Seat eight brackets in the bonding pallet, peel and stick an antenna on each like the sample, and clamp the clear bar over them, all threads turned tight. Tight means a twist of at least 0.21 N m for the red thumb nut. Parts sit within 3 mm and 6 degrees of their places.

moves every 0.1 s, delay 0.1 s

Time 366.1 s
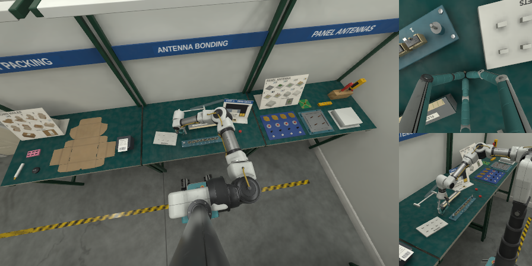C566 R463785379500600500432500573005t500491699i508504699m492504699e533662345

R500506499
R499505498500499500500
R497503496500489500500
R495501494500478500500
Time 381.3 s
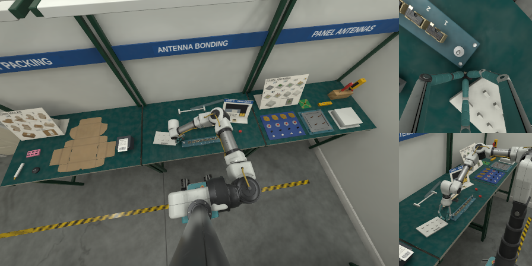C566 R455786360500600500404500471009t500489700i510506699m491505699e530662345

R498501493500502500500e497498499
R498501492e496497499
R498501491500502500500e497500500
R497501491e498502500
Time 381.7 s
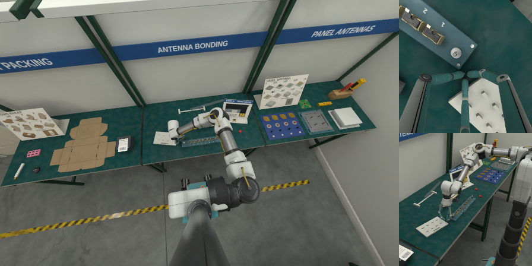C566 R454787359500600500404500473010t500489699i510506699m489505699e529662345

R498501490m502502500
R498501490
R498501489500499500500m505503500
R498501488499498500500m507503500
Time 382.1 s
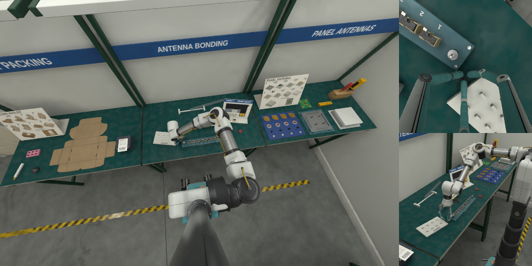C566 R454786357500600501403500474013t500487700i510506699m485504700e529660345

R498501488499497500500m509503499
R499502488499497499500m510502498
R499501491500497499500
R500501492500497500500m500499500
